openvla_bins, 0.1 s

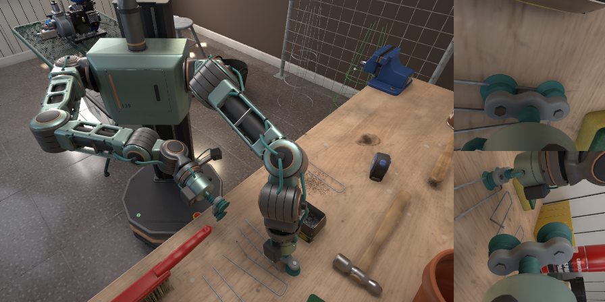R -8 137 621, 67 64 -38, 13 -60 -79, 40. L 132 251 624, 16 82 54, 65 32 -69, 40. Camera 614, 0 -72 -69

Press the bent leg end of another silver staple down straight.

128 128 128 128 128 128 255 125 122 124 134 124 133 255
